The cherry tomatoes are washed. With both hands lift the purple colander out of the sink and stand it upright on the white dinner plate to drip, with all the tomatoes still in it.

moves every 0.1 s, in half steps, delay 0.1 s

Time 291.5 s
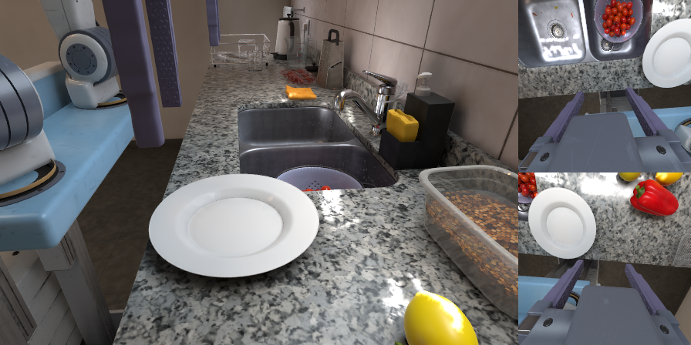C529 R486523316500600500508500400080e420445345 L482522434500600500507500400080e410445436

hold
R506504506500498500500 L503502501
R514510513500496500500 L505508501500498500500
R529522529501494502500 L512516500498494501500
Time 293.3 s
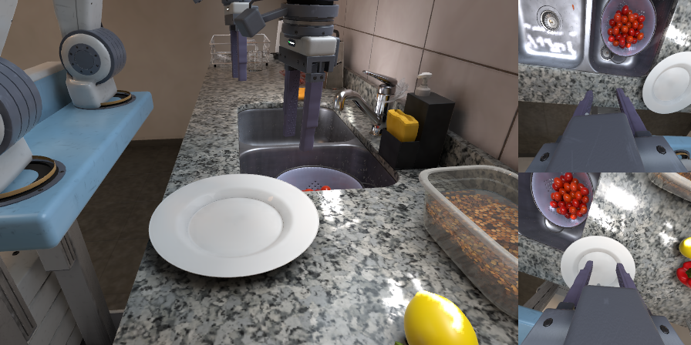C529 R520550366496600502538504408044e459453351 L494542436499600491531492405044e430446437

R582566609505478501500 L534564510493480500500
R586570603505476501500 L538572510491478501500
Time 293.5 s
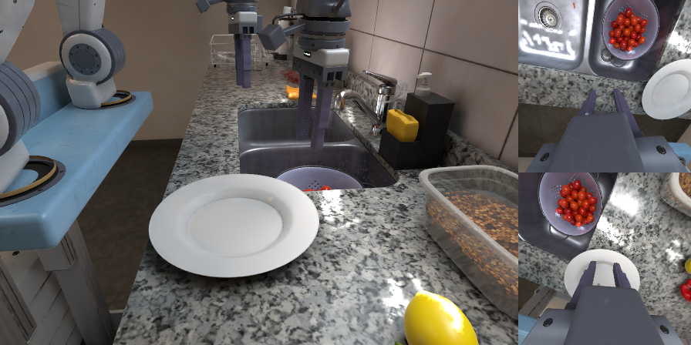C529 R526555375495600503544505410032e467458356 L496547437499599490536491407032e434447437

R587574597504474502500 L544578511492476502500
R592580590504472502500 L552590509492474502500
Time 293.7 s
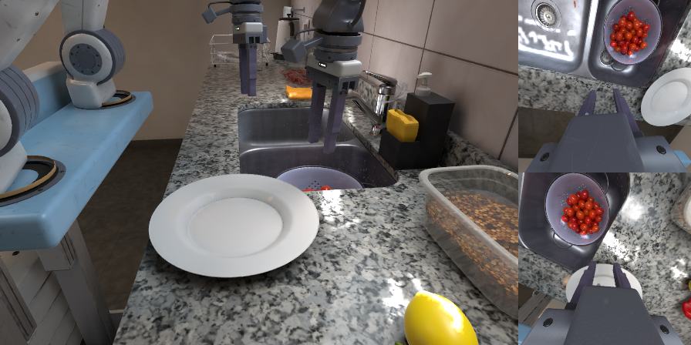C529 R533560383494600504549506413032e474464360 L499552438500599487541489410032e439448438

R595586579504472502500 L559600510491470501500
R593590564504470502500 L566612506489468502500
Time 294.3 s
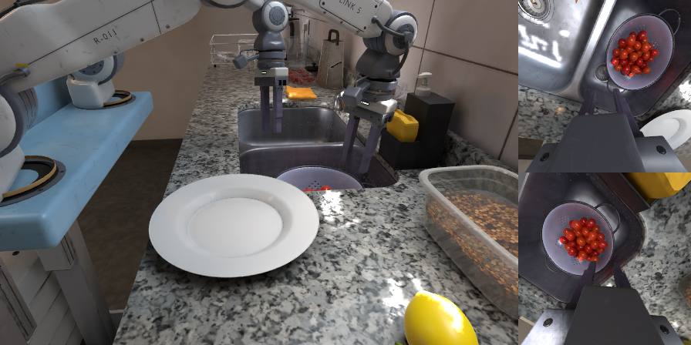C529 R554580400491599504568510427032e494495371 L513576439501598479562483423032e464460444

R524552502503484501500 L530576492493480500500
R510534501503488501500 L517548493495486499500
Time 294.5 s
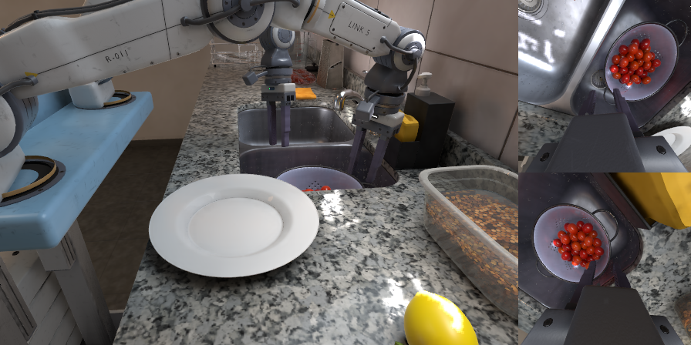C529 R558586400490599504572510432032e498505372 L517585439502597477568481429032e471466445

R504518500 L507526496497492499500
hold
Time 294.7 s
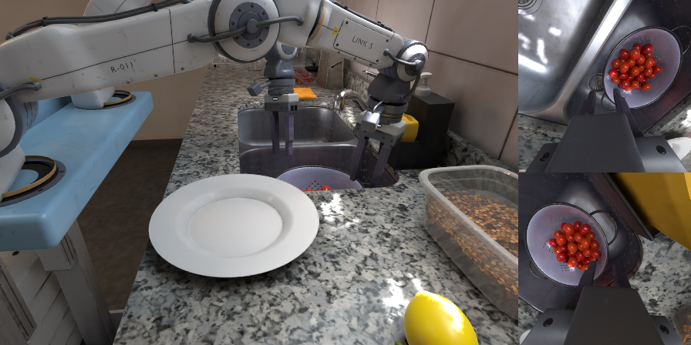C529 R559589400489599505575511435032e499509372 L519590438503597475571480432032e474469446

R500502500
hold
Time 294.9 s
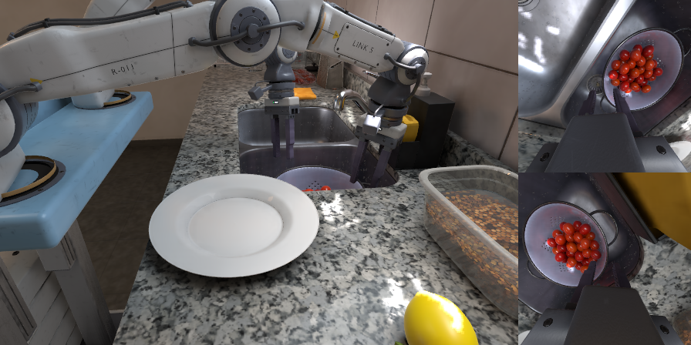C529 R559590400489599505576512436032e499510372 L519591438504597475572480433032e475470446

hold
hold
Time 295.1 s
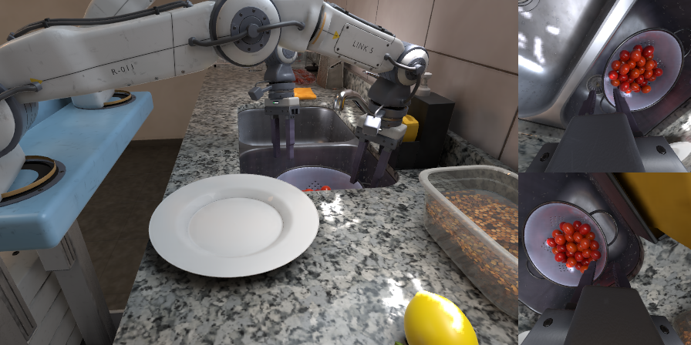C529 R559590400489599505576512436032e499510372 L519591438504597475572480434032e475470446

hold
R498512501 L500510496
R498526501 L500524493
R497546502 L502544487
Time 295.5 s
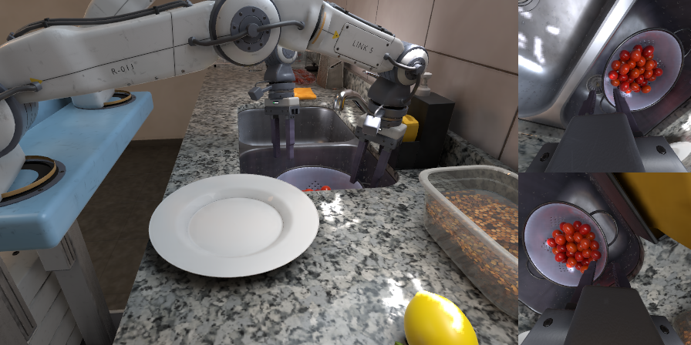C529 R559590400489599505576511436032e499510372 L519591438504597475572480434032e475470446

R495558503 L503556485
R492562502 L504560484
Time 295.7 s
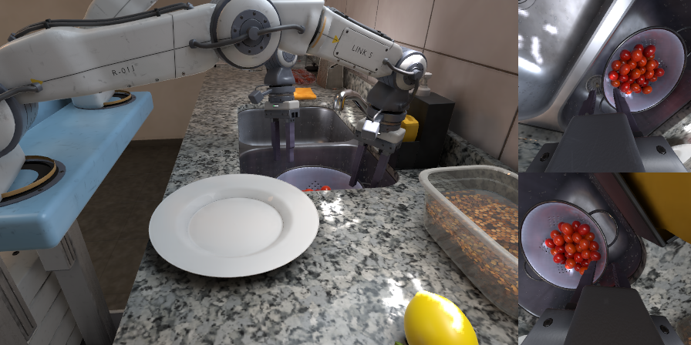C529 R559593401489599505576511436032e499511372 L520594437504597475572480433032e477472446

R492560502 L503558485
R494552501 L502550487
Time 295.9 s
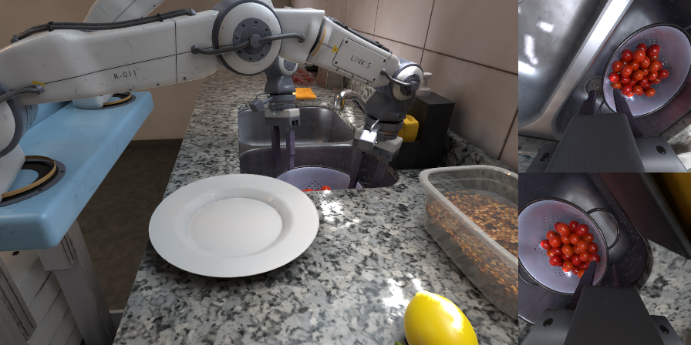C529 R558598401489599505576512436032e500513372 L520599436504597475572480433032e479475446

R495542503 L501542490
R498528501 L500528493
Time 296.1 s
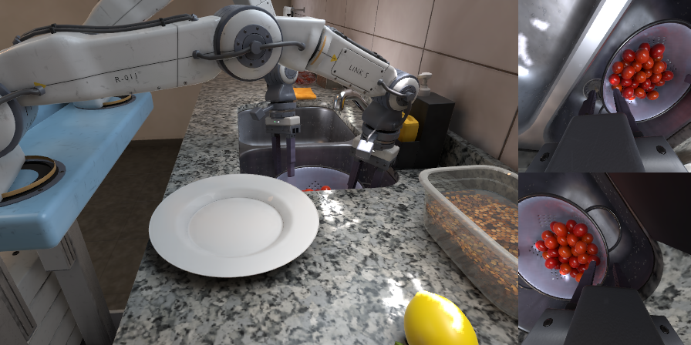C529 R558602401489599505576512436032e500515373 L520603435504597475572480433032e482478445

hold
hold
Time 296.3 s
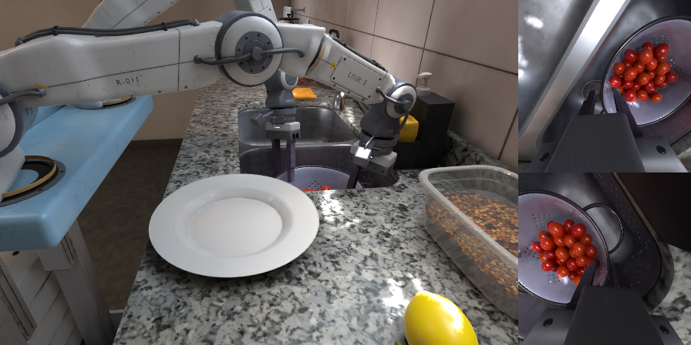C529 R557605401489599505576512436032e500517373 L520606434504597475572480433032e483480445

R500500500500500500468 L500500500500500500468
hold
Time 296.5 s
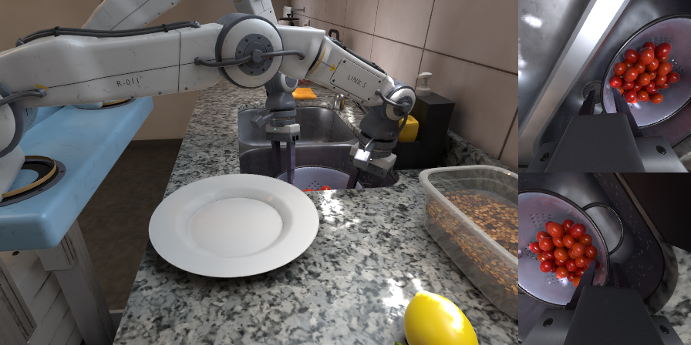C529 R557606401489599505576512436032e500517373 L520607434504597475572480433032e484480445

hold
hold
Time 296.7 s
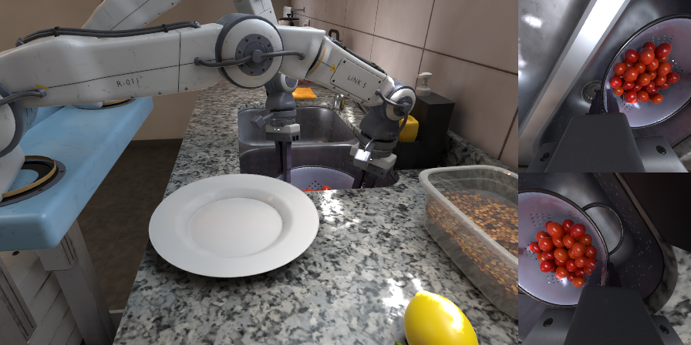C529 R557606401489599505576512436008e500517373 L520607434505597475572479434007e484480445

hold
hold
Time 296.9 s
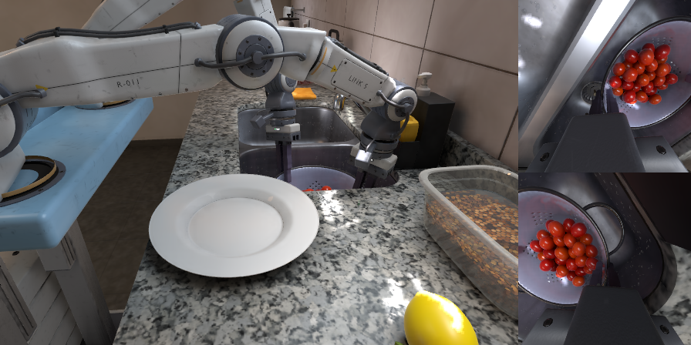C529 R557606401488599506576513436008e500518373 L521607434505596474573478435006e484480446

R499490503 L494490497
R497478502 L492476498
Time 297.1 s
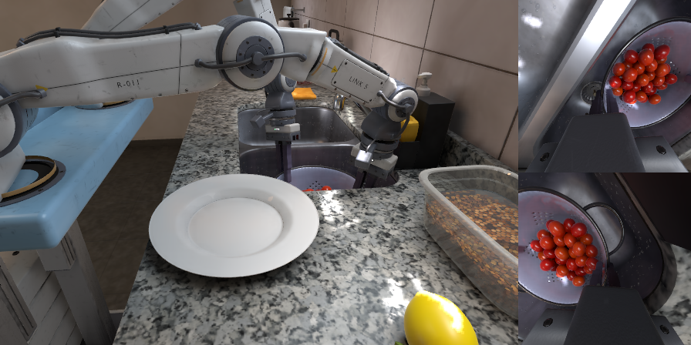C529 R557606401488599506576513436008e500518372 L521607434506596474573478435006e484480446

R490456503 L486456496
R485434502 L479438496
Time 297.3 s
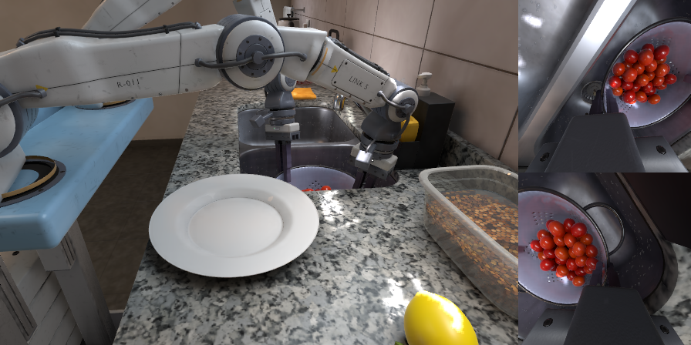C529 R557606401488599507576514436008e500517372 L520606434506596474573478435006e483479446

R473414502 L469418495
R463398501 L459402494
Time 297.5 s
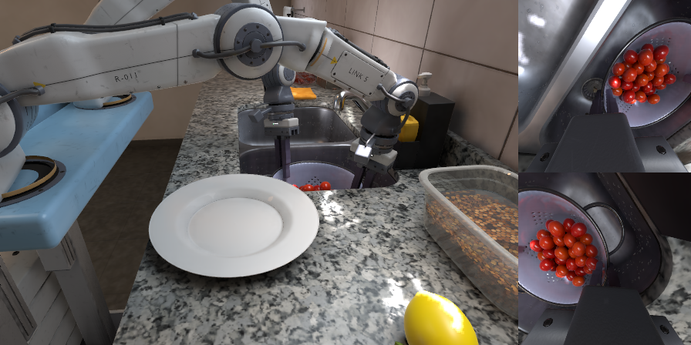C529 R556602401488599507576514436008e500513372 L519602434506596474573478435006e481476445

R452382498 L448386491
R443372494 L439376487
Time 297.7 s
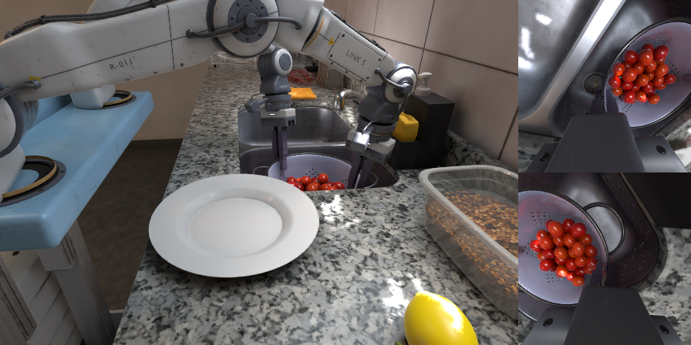C529 R554595401488599507576514436008e498505372 L517595434506596474573478435006e476471445

R436366486 L433372481
R432366479 L429372474
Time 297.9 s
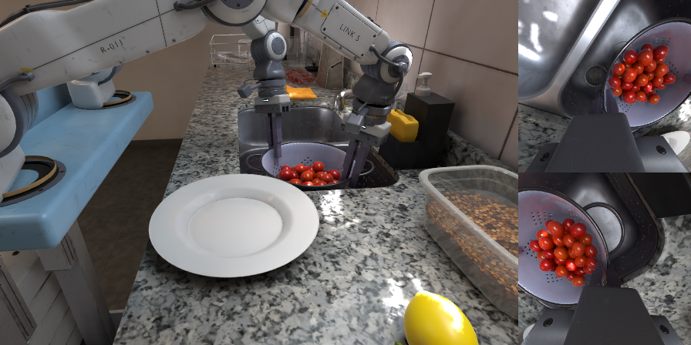C529 R550586400488599506576513436008e494495371 L513586433506596474573478435006e469464444

R428370472496502498500 L425376467
R425374463 L423380459
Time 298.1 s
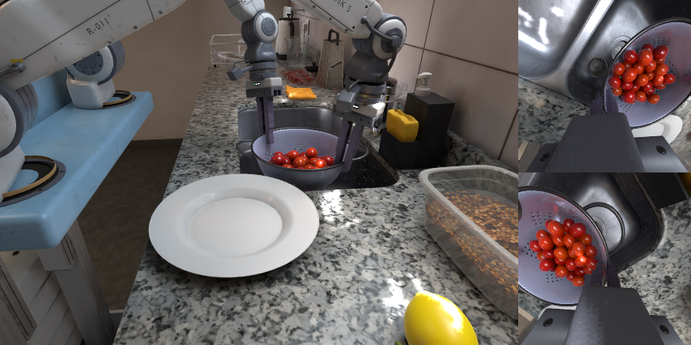C529 R545576398488599506576513436008e489485369 L508576432506596474573477435006e459457442

R422382450496504498500 L423388448505506504500
R421390437 L423396436505508504500
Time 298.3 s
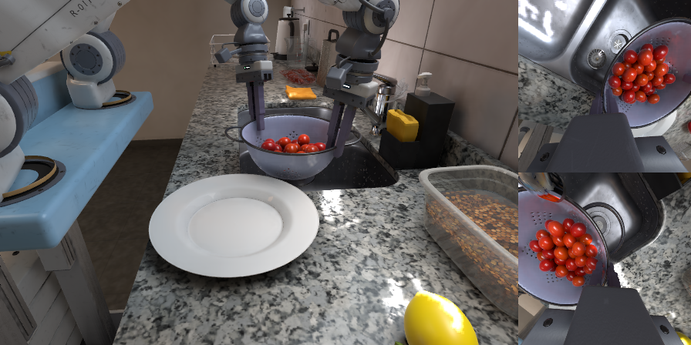C529 R539567396488599506576513436008e484476367 L502567429506596474573477435006e449452440

R423406420496506498500 L424410422
R425422407496506498500 L428426408502510503500
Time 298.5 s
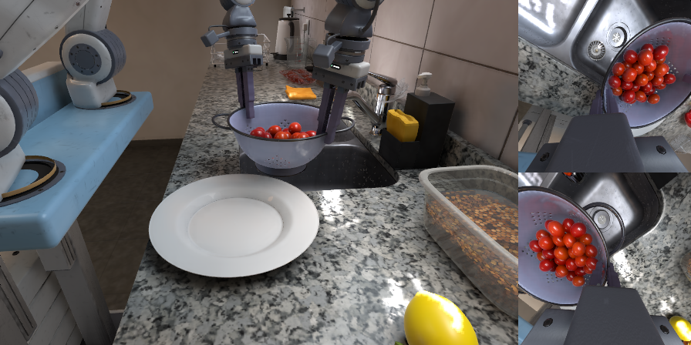C529 R533559391488599506575513436008e477468363 L497559425506596474572478435006e439448437

R429444391496506498500 L433448393502510503500
R435464381496508498500 L439468383502510503500
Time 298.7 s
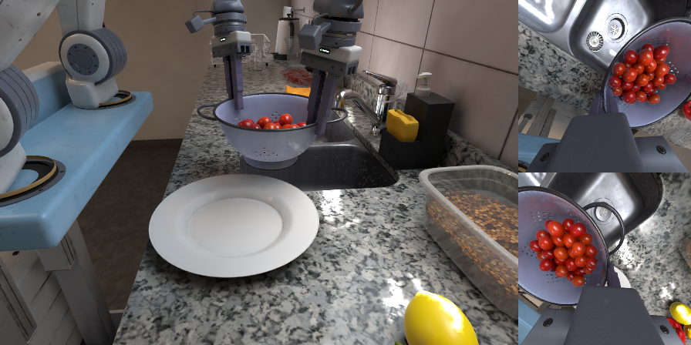C529 R528552385489599506575513435008e470461359 L491552418506596474572478434006e430446436

R442486374 L445490375503510505500
R449504370496508498500 L453506372505510504500
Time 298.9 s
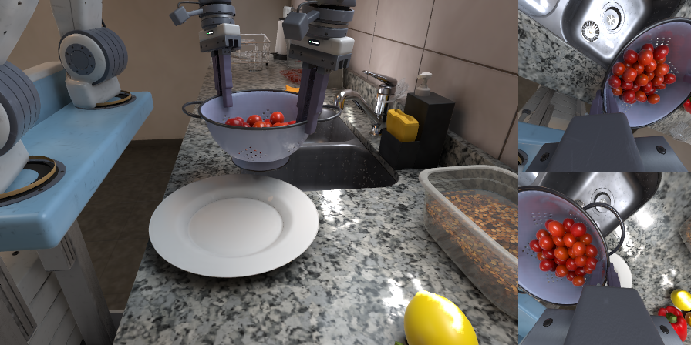C529 R522549376489599506574513434008e465456354 L487549410505596474571478433006e424445435

R459518374 L461522374503510505500
R465528381496506498500 L468530382502510503500
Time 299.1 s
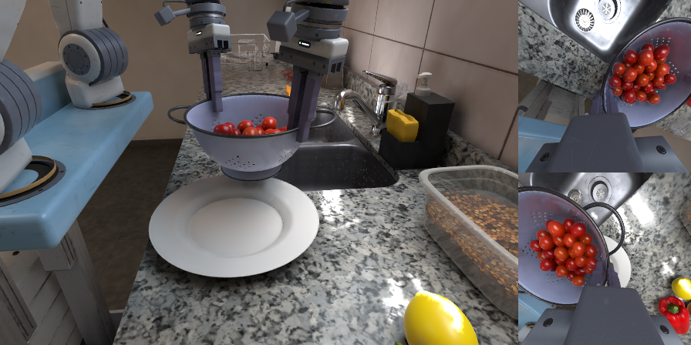C529 R518549366489599507573513433008e461454350 L483549400505596474570478432006e423445434

R473530398496506498500 L474534397
R478530415 L480532414502508503500
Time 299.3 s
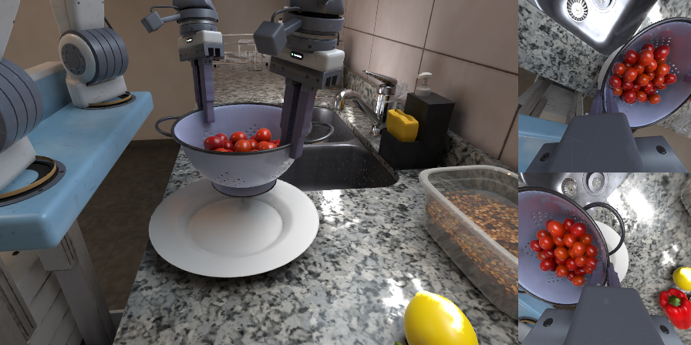C529 R515551356489599507572513432008e459453346 L481552391504596474569478431006e425445432

R483524436 L485526435
R490520455496504498500 L489520453
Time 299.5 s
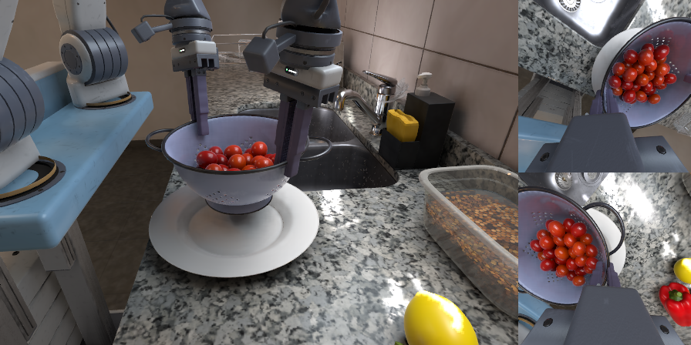C529 R513554348488599507571513431008e458452344 L479554384504596474568478430006e428446429

R494512474 L492512470
hold
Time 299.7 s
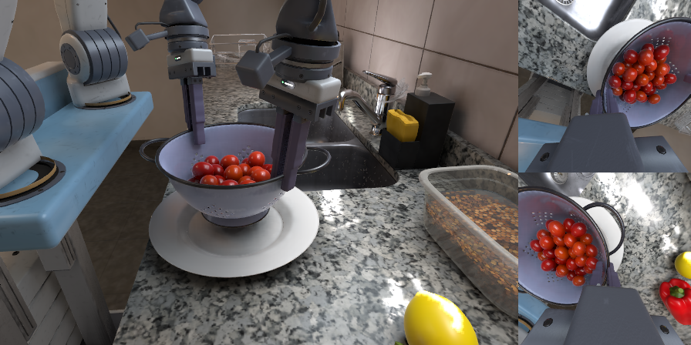C529 R512556344488599507571513431008e458452342 L478556380504596473568478430006e430446427

L498502492504504502500
hold
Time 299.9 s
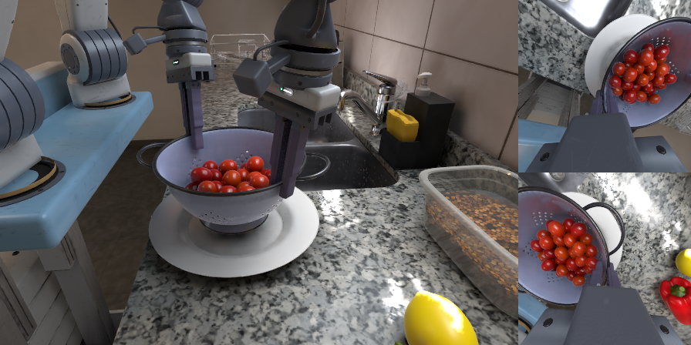C529 R512557343488599507571514431008e459453341 L478557378504596473568478430006e431447426

hold
hold
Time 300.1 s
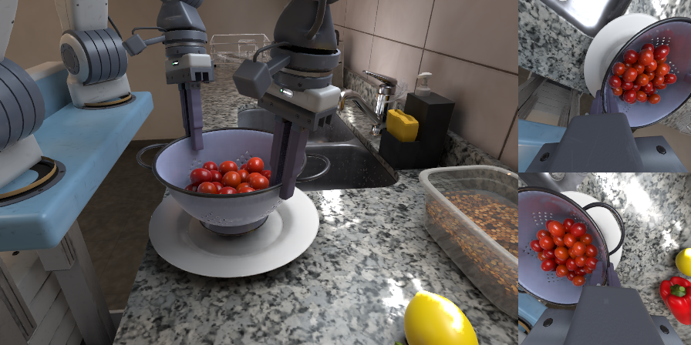C529 R512557342488599507571514431008e459453341 L478558378504596473568478430006e431447426

R501504502 L499506498
R501512502 L499514498
R501520502 L499522498
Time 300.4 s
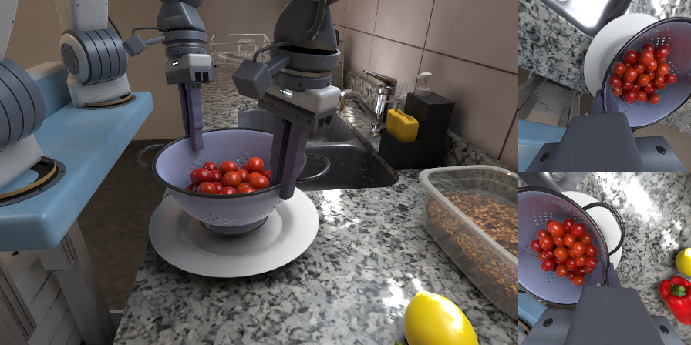C529 R512557342488599507571513431008e459453341 L478558378504596473568478430006e431447426

R501522502 L499526498
R501520502 L499524498
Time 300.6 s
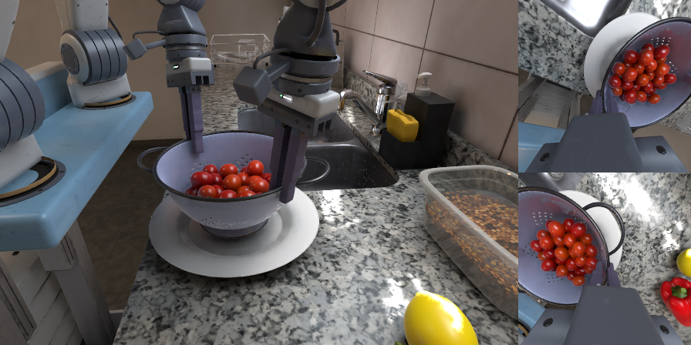C529 R512559342488599507571514431008e460453341 L478559378504596473567478430006e432447425

R501516502 L499520498
R501510502 L499514498
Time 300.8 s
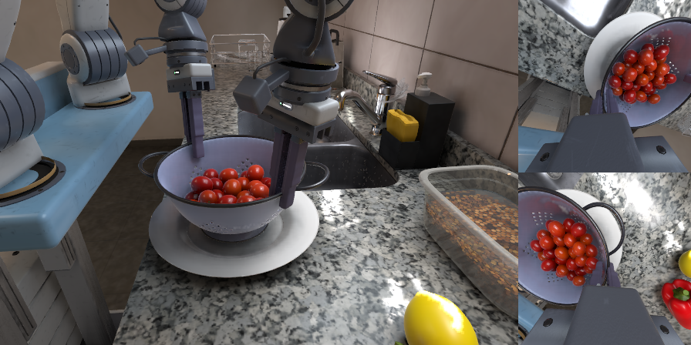C529 R512561342488599507571513431008e461454341 L478561378504596473567478430006e433447424

hold
hold
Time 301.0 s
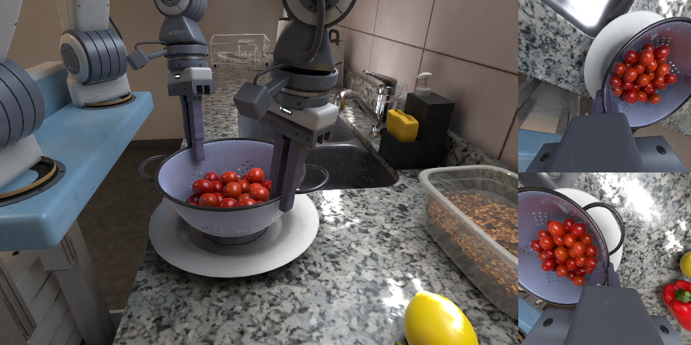C529 R512562342488599507571513431008e461454341 L478563378504596473567478430006e434447424

R501504502
hold
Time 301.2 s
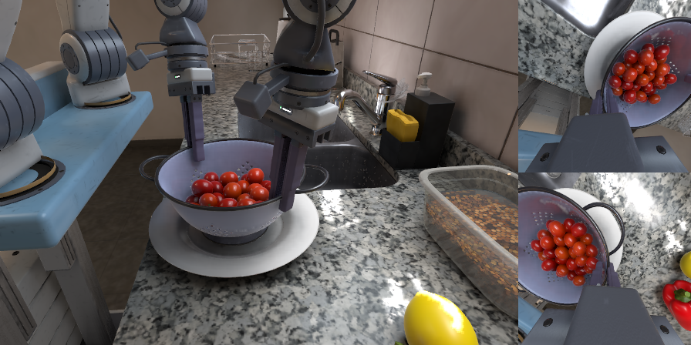C529 R512562342488599507571513431008e462454341 L478563378504596473567477430006e434447424

hold
R501504502498502497525 L499504498504504502526
hold
